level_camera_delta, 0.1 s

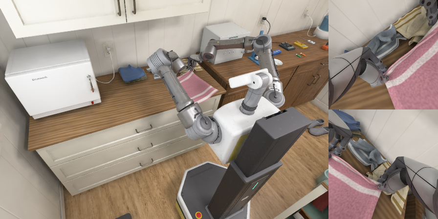R 231 860 1330, -10 99 10, -70 -14 70, 0, tips 16 38 135, 25 53 135, 7 56 136, -11 51 131. L 77 908 1218, 1 100 -1, 51 -2 -86, 1, tips 16 -35 134, 25 -51 135, 7 -55 136, -11 -51 132. Base. Camera 1375, 2 71 71, 100 -3 0

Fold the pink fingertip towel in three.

R500500501500500500499t502518494i497491496m500495498 L499503500500500500499t502478494i497510496m499509496r500500500 B500500500
